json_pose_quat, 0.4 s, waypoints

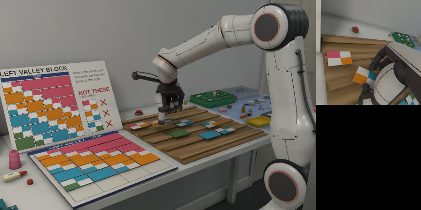R 652 -75 48, -1 3 -100, 71 -71 -3, 26, tips 24 33 155, 24 98 158, 9 63 91, -14 60 82, -31 58 74. Base. Camera -243 666 479, 75 -60 -30, -62 -78 2
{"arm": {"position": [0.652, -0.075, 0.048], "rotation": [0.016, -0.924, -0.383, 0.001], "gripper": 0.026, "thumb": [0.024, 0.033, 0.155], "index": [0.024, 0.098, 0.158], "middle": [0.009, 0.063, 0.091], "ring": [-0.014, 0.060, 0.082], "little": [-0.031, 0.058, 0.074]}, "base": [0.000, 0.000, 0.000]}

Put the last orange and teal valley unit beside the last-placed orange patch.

{"arm": {"position": [0.592, -0.033, 0.047], "rotation": [0.023, -0.994, -0.108, 0.007], "gripper": 0.011, "thumb": [0.024, 0.038, 0.154], "index": [0.025, 0.093, 0.156], "ring": [-0.014, 0.060, 0.081], "little": [-0.030, 0.058, 0.074]}}
